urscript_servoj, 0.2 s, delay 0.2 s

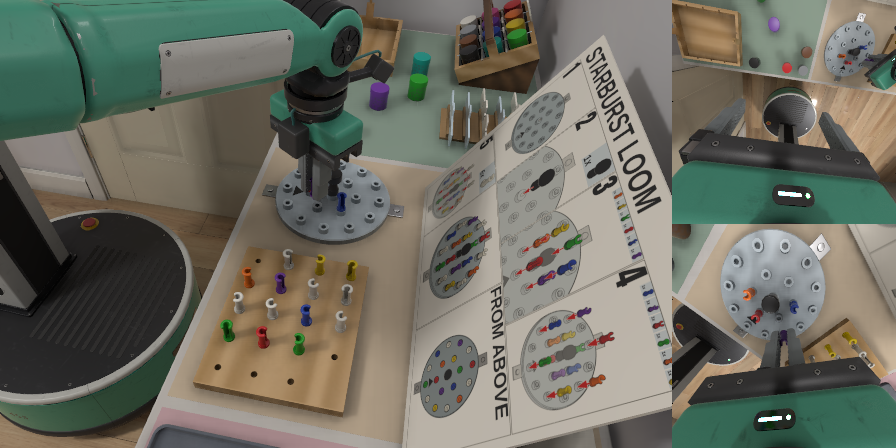R joints 95 25 -105 86 -85 77 2, 643 -99 868, 0 0 -100, 85 -53 0, 11. L joints 110 37 -87 101 -71 102 -114, 551 156 1119, 0 0 -100, 0 -100 0, 110. Torso joints 575. Camera 757 -556 1302, -12 67 -73, 98 22 4
servoj([1.6541, 0.4349, -1.8411, 1.5000, -1.4780, 1.3420, 0.0273]) # right
rq_move(229) # right
servoj([1.9184, 0.6504, -1.5170, 1.7571, -1.2470, 1.7742, -1.9941]) # left
rq_move(0) # left
set_torso([0.575])

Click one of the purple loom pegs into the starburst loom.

servoj([1.6242, 0.4006, -1.8456, 1.4801, -1.5016, 1.3156, -0.0047]) # right
rq_move(255) # right
servoj([1.9185, 0.6514, -1.5165, 1.7579, -1.2465, 1.7738, -1.9942]) # left
